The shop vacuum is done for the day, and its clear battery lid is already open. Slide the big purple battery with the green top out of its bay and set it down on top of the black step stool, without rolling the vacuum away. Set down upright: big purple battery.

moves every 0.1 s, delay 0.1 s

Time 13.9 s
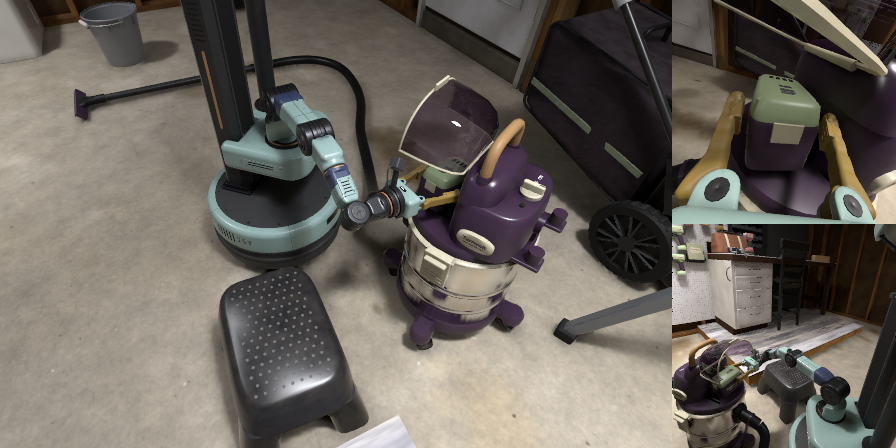C546 R560647422585506552552500415090e488625434

hold
R500500500500500500470
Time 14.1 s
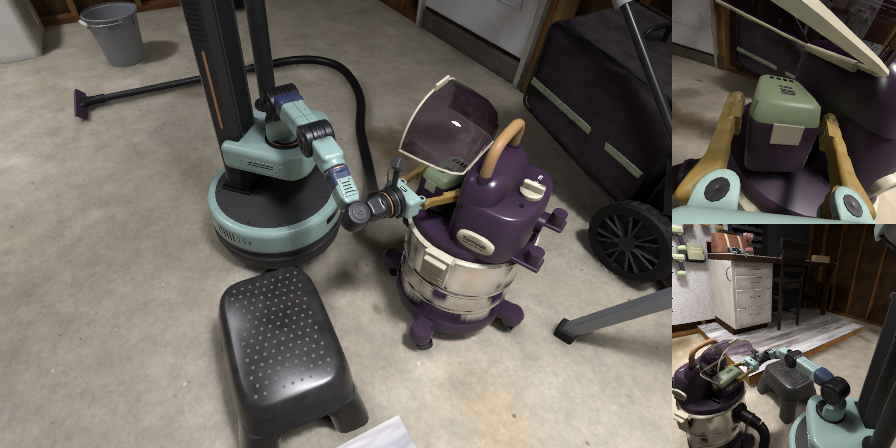C546 R560647422585506553553500415090e489626434

hold
hold
hold
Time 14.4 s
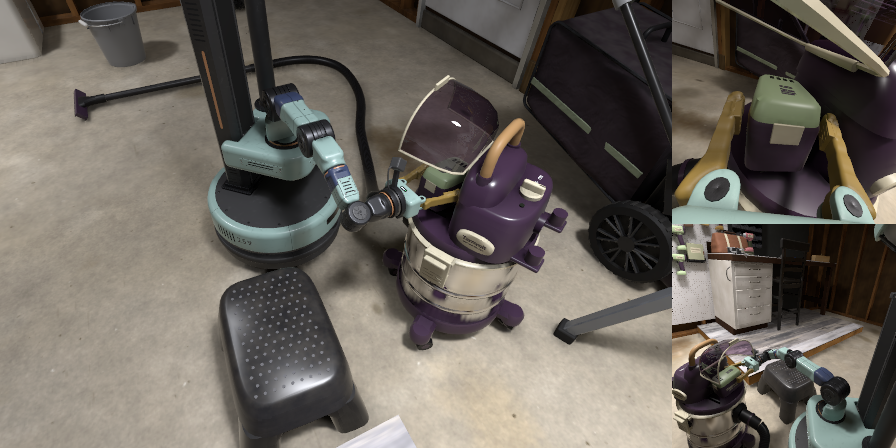C546 R560647422585506553553500415087e489626434

hold
hold
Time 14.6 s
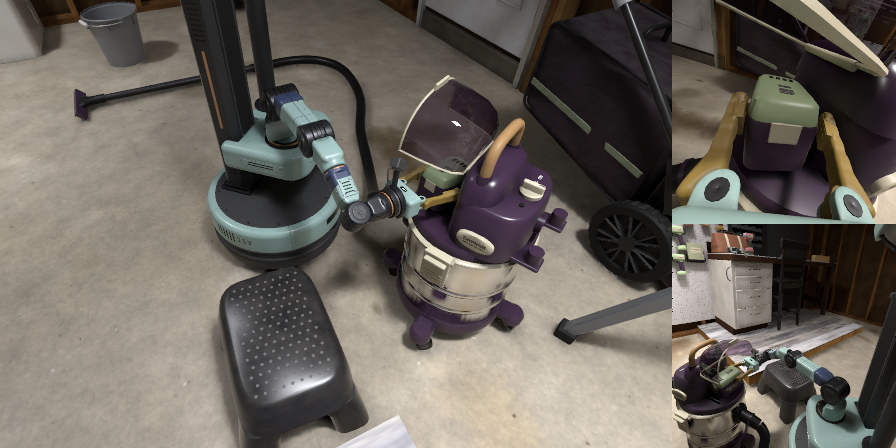C546 R560647422585506553553500415083e489626434

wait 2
R499498499501500499500
R498496498501501498500
R495495497501502498500
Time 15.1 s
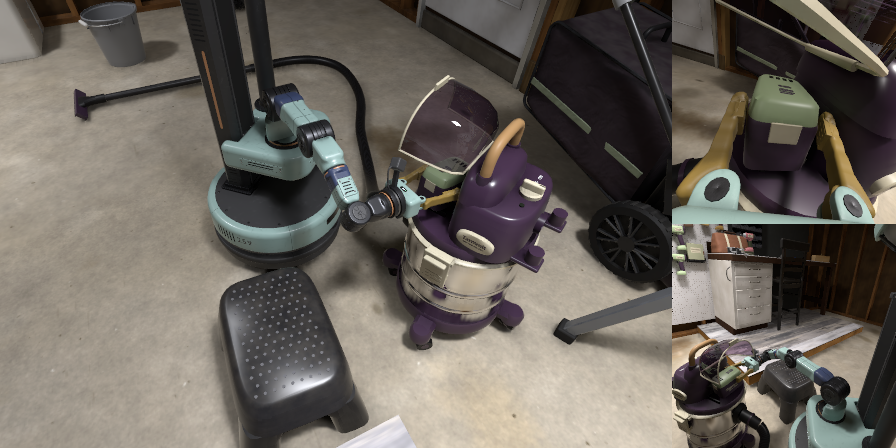C546 R560646422585505553553500415083e489626434

R492494496501503498500
R490495495500503499500
